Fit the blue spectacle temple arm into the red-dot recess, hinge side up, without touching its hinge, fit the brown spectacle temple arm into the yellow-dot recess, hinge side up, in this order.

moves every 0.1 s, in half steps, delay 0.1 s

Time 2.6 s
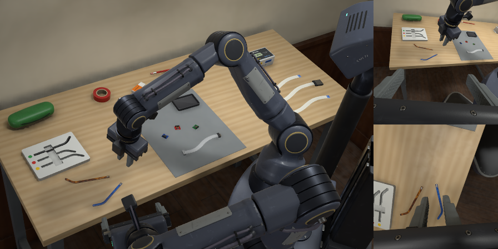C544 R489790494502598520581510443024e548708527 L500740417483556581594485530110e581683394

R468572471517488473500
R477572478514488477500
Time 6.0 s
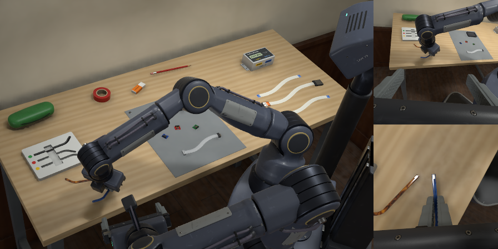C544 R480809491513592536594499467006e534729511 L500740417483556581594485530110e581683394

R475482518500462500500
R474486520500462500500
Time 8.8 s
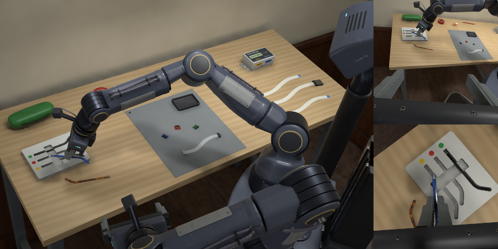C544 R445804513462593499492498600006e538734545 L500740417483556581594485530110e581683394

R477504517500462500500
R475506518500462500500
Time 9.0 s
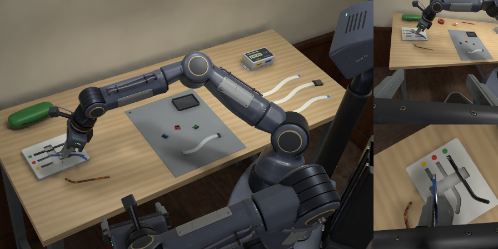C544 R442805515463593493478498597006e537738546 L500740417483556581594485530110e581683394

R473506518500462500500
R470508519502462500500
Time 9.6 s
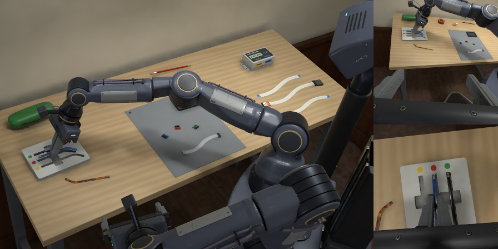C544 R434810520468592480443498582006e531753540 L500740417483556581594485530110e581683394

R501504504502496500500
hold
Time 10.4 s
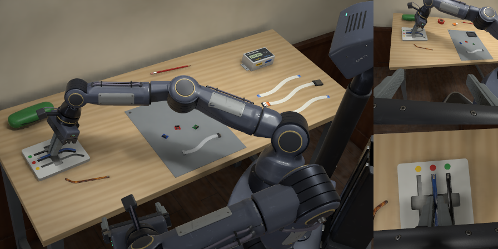C544 R433811520468593480442498581006e530754539 L500740417483556581594485530110e581683394

hold
hold
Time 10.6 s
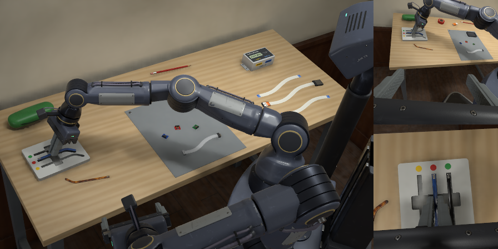C544 R433811520468593480442498581006e531754539 L500740417483556581594485530110e581683394

R502500500498500500500
R502502500
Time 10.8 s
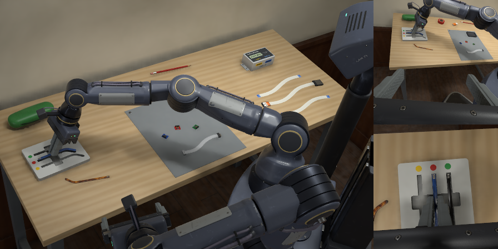C544 R433811520468593479442498581006e530754539 L500740417483556581594485530110e581683394

R502506499
R502508500
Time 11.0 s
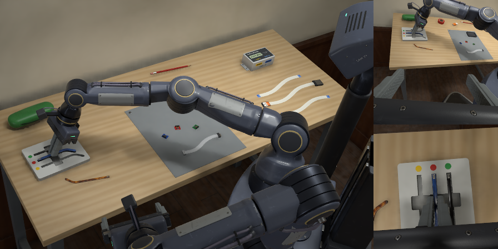C544 R433812520468593479442498581006e530755538 L500740417483556581594485530110e581683394

R502510500
R502510500
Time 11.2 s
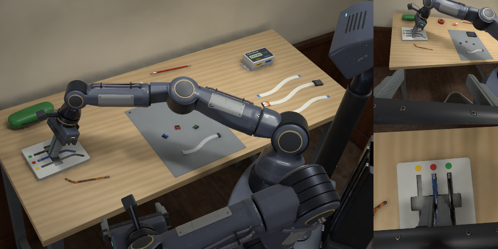C544 R433813520468593479442498581006e530755538 L500740417483556581594485530110e581683394

R504506501
hold
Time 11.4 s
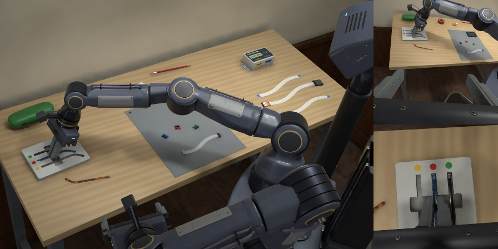C544 R433814520468593479442498581006e530756538 L500740417483556581594485530110e581683394

hold
hold
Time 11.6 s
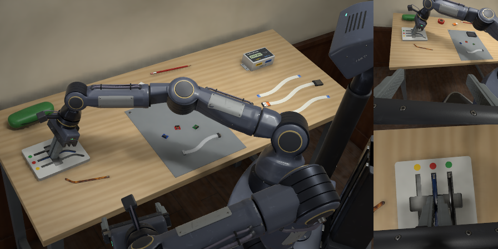C544 R433814520468593479442498581006e530756539 L500740417483556581594485530110e581683394

R502498500500500500510
R502498500500500500505
hold
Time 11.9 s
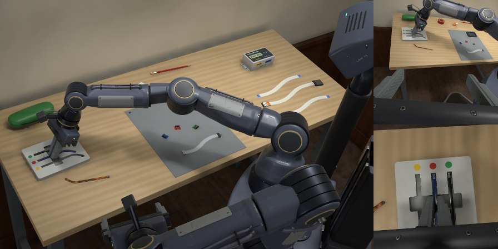C544 R433814520468593479442498581006e530756538 L500740417483556581594485530110e581683394

hold
hold
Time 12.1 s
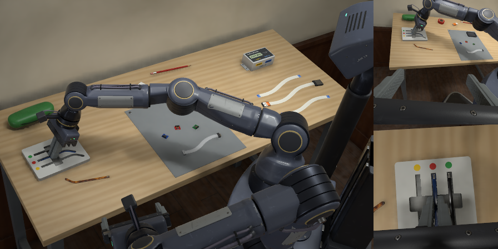C544 R433814520468593479442498581016e530756538 L500740417483556581594485530110e581683394

hold
hold
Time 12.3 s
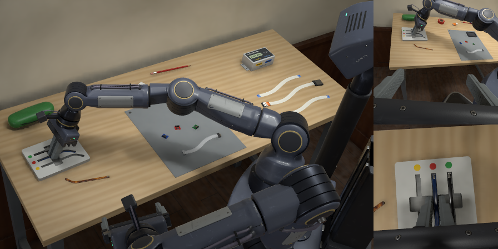C544 R433814520468593479442498581011e530756538 L500740417483556581594485530110e581683394

hold
R504484501
R506468500500502498500
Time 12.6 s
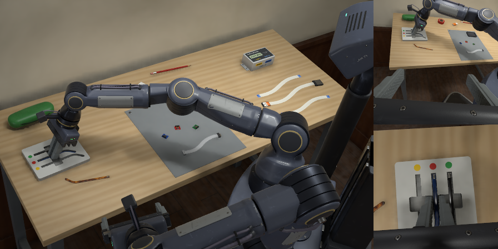C544 R433813520468593479442498581011e530755538 L500740417483556581594485530110e581683394

R523456491504506493500
R540454481510510484500
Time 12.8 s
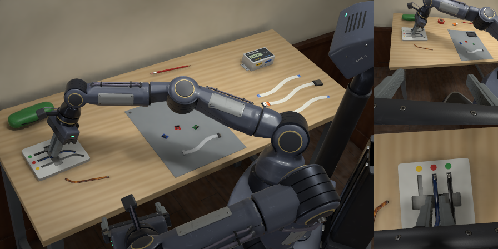C544 R435809519470593481444499583011e531752538 L500740417483556581594485530110e581683394

R554466474514512477500
R557480469515514475500
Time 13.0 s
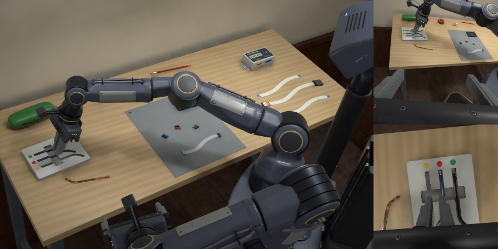C544 R440805516477597487447499585011e531747537 L500740417483556581594485530110e581683394

R559490469515514473500
R557494471515514471500
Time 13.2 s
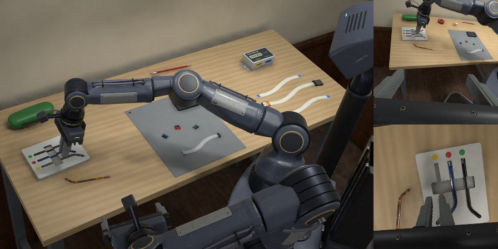C544 R446804513486599493452499588011e531744534 L500740417483556581594485530110e581683394

R554498472513514472500
R554502472511514472500
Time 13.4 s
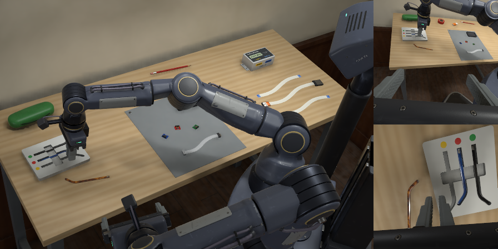C544 R452804510497600499457499590011e530744529 L500740417483556581594485530110e581683394

R559506471512516470500
R562510468512514470500e491524461
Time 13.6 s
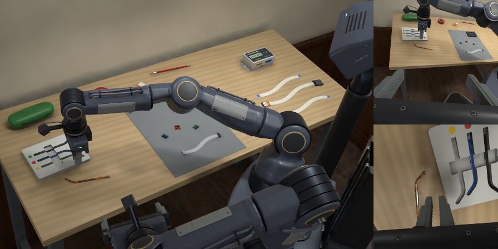C544 R458805506508600503462500593011e529745524 L500740417483556581594485530110e581683394

R559518471508512475500
R551524476507510479500
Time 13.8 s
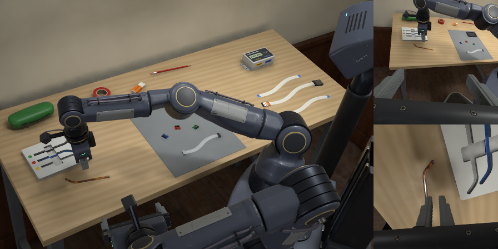C544 R464806503518598506467500594011e529747522 L500740417483556581594485530110e581683394

R530514487
R512504495501502496500
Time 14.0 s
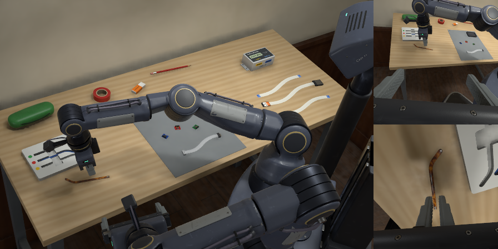C544 R467809501523597508468500595011e529748522 L500740417483556581594485530110e581683394

R504498501
hold
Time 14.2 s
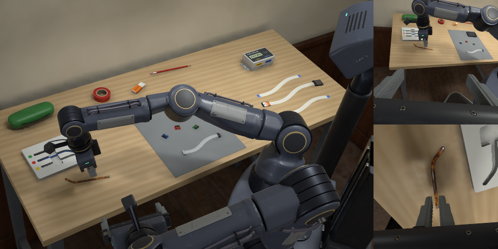C544 R467809501523597508469500595011e528748521 L500740417483556581594485530110e581683394

R504502501500498500513
R504518501
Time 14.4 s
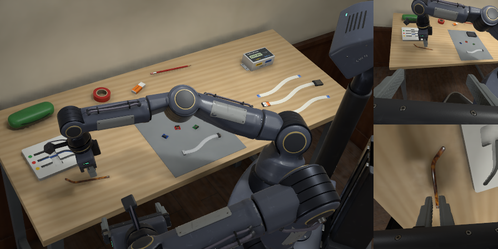C544 R468809501523597508469500595011e528748521 L500740417483556581594485530110e581683394

R503536503
R503536503
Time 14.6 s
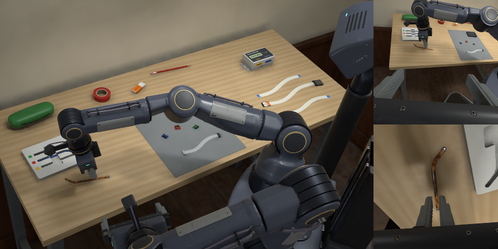C544 R468813501523597508468500595011e528750522 L500740417483556581594485530110e581683394

R502526500498498501500
R502512500
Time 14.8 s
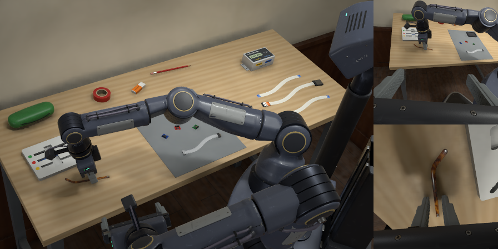C544 R468816501523597508468500595024e528751522 L500740417483556581594485530110e581683394

hold
hold
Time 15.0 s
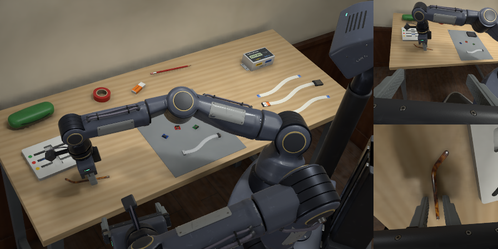C544 R467816501522597507467500595024e528751523 L500740417483556581594485530110e581683394

hold
hold
R504502501500500500476
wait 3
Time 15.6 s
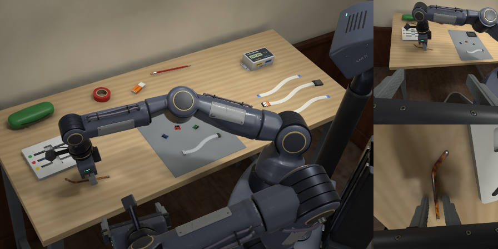C544 R467816501522597508468500595018e528751523 L500740417483556581594485530110e581683394

hold
hold
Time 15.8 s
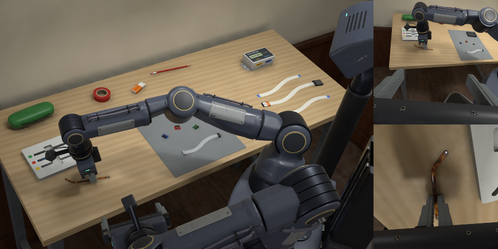C544 R468816501522597508467500595006e528751523 L500740417483556581594485530110e581683394

hold
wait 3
R502486500500508500500
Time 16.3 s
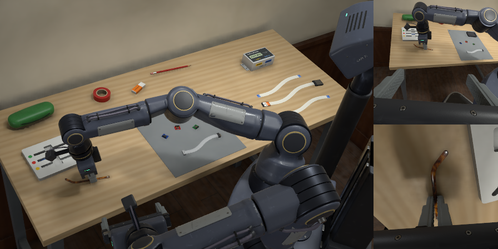C544 R468816501522597507467500595006e528751523 L500740417483556581594485530110e581683394

R501472502501514502500
R499466504505524505500
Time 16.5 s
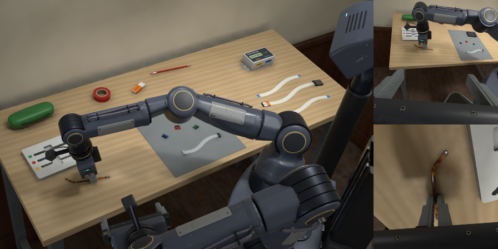C544 R467814501522597507471500596006e528749523 L500740417483556581594485530110e581683394

R497472505504532507500
R492476506504536509500
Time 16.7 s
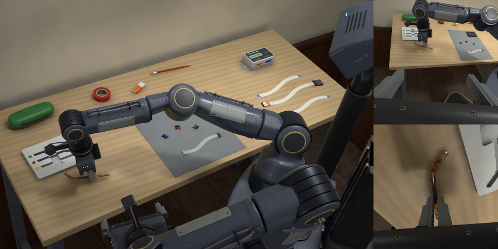C544 R467811501521598507481497598006e529747524 L500740417483556581594485530110e581683394

R490480508504538509500
R488484507504538507500
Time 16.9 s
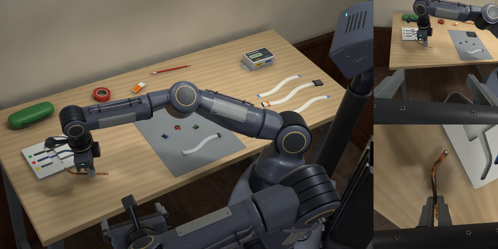C544 R466809502518598505495495600006e529746524 L500740417483556581594485530110e581683394

R488486505504536507500
R488488505504536509500
